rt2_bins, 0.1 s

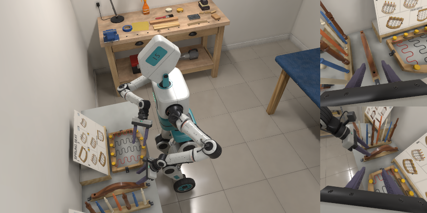R 308 228 224, 32 59 -74, 88 -48 0, 64. L 352 418 121, 63 -11 -77, -17 -99 1, 60. Base. Camera 282 1168 1568, -10 -67 -74, -98 20 -6

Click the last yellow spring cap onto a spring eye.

1 128 128 128 128 128 128 128 128 128 128 128 128 128 135 128 128 128
